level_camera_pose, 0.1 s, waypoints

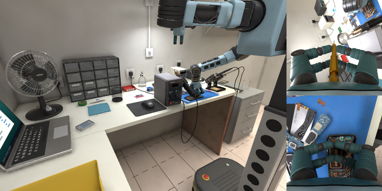R 414 462 1077, 18 98 10, 49 0 -87, 0, tips 19 -8 108, 19 8 110, -19 5 107, -19 -5 107. L 222 44 1000, 13 72 68, -13 70 -71, 4, tips 19 10 109, 19 -11 109, -19 -6 107, -19 6 107. Base. Camera 1214, -1 39 92, 100 2 0
R604615519518598510549500413000t500500500i500500500m500500500r500500500 L555511500513572568487570429004t500500500i500500500m500500500r500500500 B500500500

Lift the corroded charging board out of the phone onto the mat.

R604615519516598509549500413000t500507495i500487488m500492493r500509493 L555511500513572568487569429000t500496497i500506495m500504497r500496497
